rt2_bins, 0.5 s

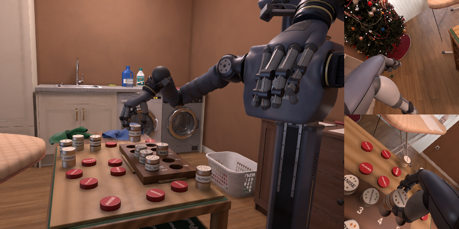R 461 -359 138, 1 1 -100, 96 -27 1, 36, tips 15 20 124, 23 72 126, 5 71 126, -10 42 56, -22 42 51. L 544 225 302, 0 0 -100, -100 0 0, 96, tips 15 12 123, 21 -106 124, 4 -106 125, -13 -107 122, -28 -104 102. Base. Camera 956 428 334, -64 -75 -16, -76 65 4

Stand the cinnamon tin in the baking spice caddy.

0 121 123 98 127 129 125 198 128 128 128 128 128 128 128 128 128 128 128 128 128 128 128 128 128 128 128 128 128 0 128 128 128 128 128 128 128 128 128 128 128 128 128 128 128 128 128 128
